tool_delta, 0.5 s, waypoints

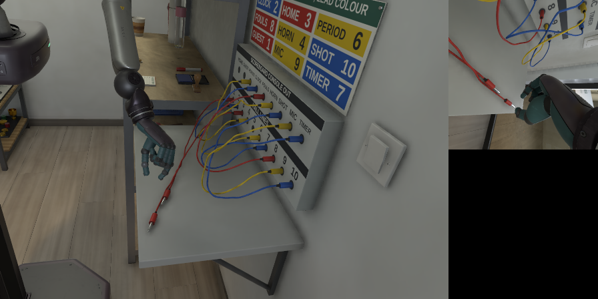R -118 498 683, -13 87 -47, 98 4 -19, 13, tips 15 27 124, 15 67 125, 6 44 74, -10 40 66, -22 39 60. Base. Camera 607, 7 51 86, 99 -13 0

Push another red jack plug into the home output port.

R492524571489479491501t500500500i500500500m500500500l500500500 B500500500
